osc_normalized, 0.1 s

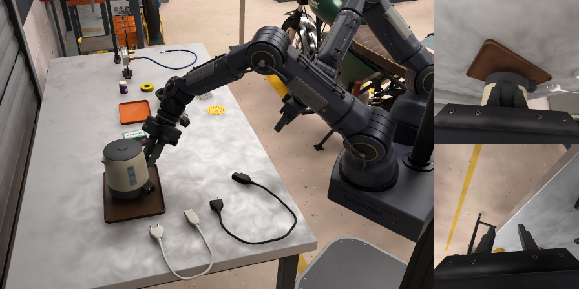R 354 149 946, 45 3 -89, -7 100 0, 46. L 557 537 924, 2 63 -78, -100 4 0, 20. Camera -242 1110 1661, 55 -60 -58, -74 -67 -2

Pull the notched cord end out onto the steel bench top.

[0.000, 0.000, 0.000, 0.000, 0.000, 0.000, 0.17, 0.003, -0.001, -0.034, 0.000, 0.000, 0.000, 1.00]
